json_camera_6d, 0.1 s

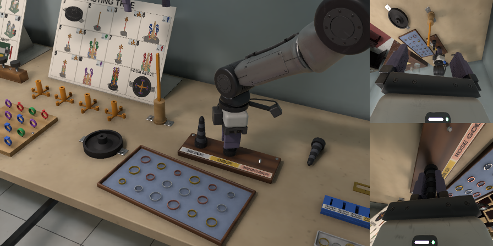R 114 42 1005, 0 82 57, 10 57 -82, 20. L -99 -310 1055, 10 93 35, 92 -22 32, 94. Base. Camera 670, 0 -82 -57
{"right": {"position": [0.114, 0.042, 1.005], "rotation": [0.995, -0.053, 0.080, 0.096, 0.570, -0.816], "gripper": 0.020}, "left": {"position": [-0.099, -0.310, 1.055], "rotation": [-0.370, -0.290, 0.883, 0.924, -0.216, 0.316], "gripper": 0.094}, "base": [0.000, 0.000, 0.000]}

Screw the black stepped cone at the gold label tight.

{"right": {"position": [0.114, 0.042, 1.005], "rotation": [0.937, 0.196, -0.291, -0.351, 0.536, -0.768], "gripper": 0.000}, "left": {"position": [-0.099, -0.311, 1.055], "rotation": [-0.370, -0.291, 0.882, 0.924, -0.216, 0.316], "gripper": 0.094}, "base": [0.000, 0.000, 0.000]}
